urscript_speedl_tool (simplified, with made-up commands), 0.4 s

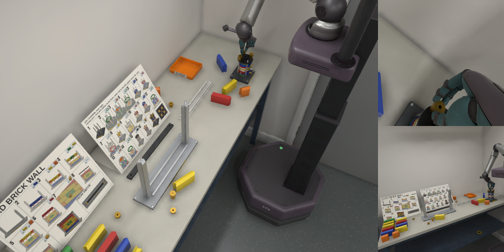R 300 1107 1488, -1 100 1, 44 0 90, 14, tips 14 33 124, 24 60 126, 5 64 125, -10 42 56, -22 41 51. Base. Camera 1258, 0 76 65, 100 0 0

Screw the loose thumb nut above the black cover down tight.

speedl(in_tool([0.000, 0.004, 0.000, 0.00, 0.00, 1.48]), a=5)
rq_move(255)
set_thumb([0.000, 0.000, 0.000])
set_index([0.000, 0.000, 0.000])
set_middle([0.000, 0.000, 0.000])
set_ring([0.000, 0.000, 0.000])
set_little([0.000, 0.000, 0.000])
set_base([0.000, 0.000, 0.000])
